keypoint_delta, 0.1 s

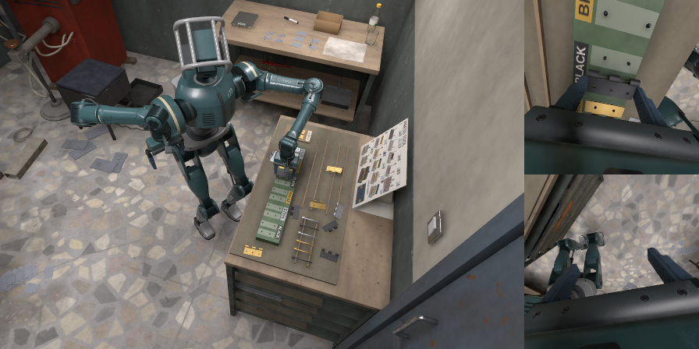R -308 967 806, 0 100 0, -77 0 -64, 110. L 172 1251 971, 1 100 0, -96 1 28, 74. Base. Camera 1317, 4 79 61, 100 -5 0

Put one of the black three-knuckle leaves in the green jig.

L501503500514499496486499505
